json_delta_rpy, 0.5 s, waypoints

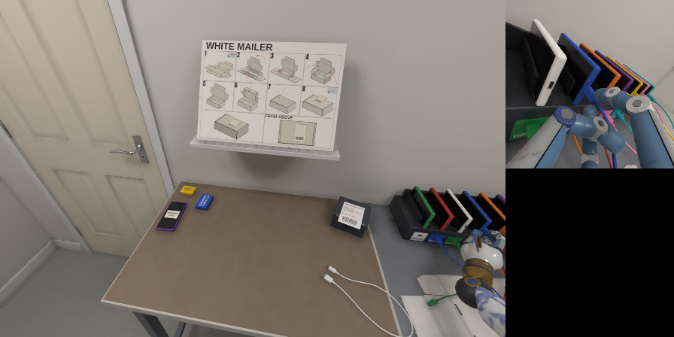R 604 -496 109, 82 -57 -1, -57 -82 0, 23, tips 0 28 100, 13 8 147, -13 8 147. Base. Camera 26 165 718, 79 13 -60, 17 -99 0

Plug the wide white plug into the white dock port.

{"arm": {"position": {"x": -25.6, "y": 31.1, "z": 15.0}, "rotation": {"roll": 0.2, "pitch": 0.1, "yaw": 0.0}, "thumb": {"thumb_x": 0.0, "thumb_y": -0.1, "thumb_z": 1.0}, "index": {"index_x": -0.1, "index_y": -0.2, "index_z": 0.0}, "middle": {"middle_x": 0.1, "middle_y": -0.2, "middle_z": 0.0}}, "base": {"forward": 0.1, "left": 0.0, "turn_left": 0.0}}
